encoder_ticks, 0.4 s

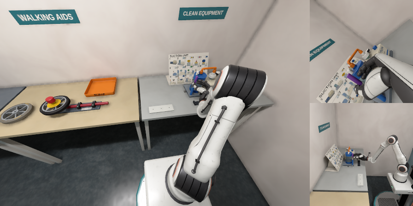R joints 36 27 127 143 75 -104, 674 -301 166, 96 27 -2, 27 -96 -2, 30, tips 21 41 177, 34 92 178, 10 92 178, -14 57 94, -31 56 84. Torso joints 465. Base. Camera 20 144 691, 67 -9 -74, -14 -99 0
2459,2358,3497,3671,2903,866,30,21,41,177,34,92,178,10,92,178,-14,57,94,-31,56,84,465,0,0,2048

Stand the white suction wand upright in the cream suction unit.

2527,2270,3580,3591,2911,896,30,21,41,177,34,91,178,9,92,178,-14,57,93,-30,55,85,465,0,0,2048
